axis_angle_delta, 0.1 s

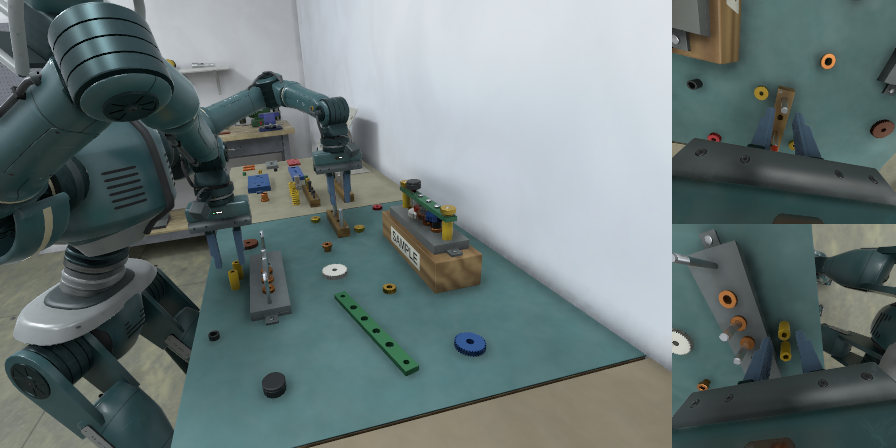R 254 4 66, 0 0 -100, -93 -38 0, 33. L 434 268 99, 0 0 -100, -93 -38 0, 26. Base. Camera 595 -593 384, -19 91 -37, 98 17 -8

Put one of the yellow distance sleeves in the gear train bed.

right position: 0.0 0.0 -1.4
left position: 0.0 0.0 0.0; rotation: 0.87 0.29 0.41 0.1
base: 0.0 0.0 0.0
